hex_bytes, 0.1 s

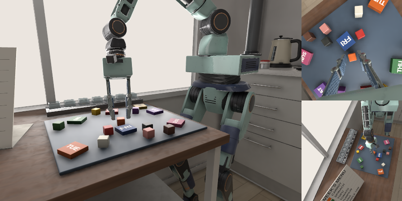R -104 184 598, 7 97 -24, -97 1 -25, 38. Base. Camera 235, 0 23 97, 100 0 0

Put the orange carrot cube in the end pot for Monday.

8007F8801800800800FFF800800800
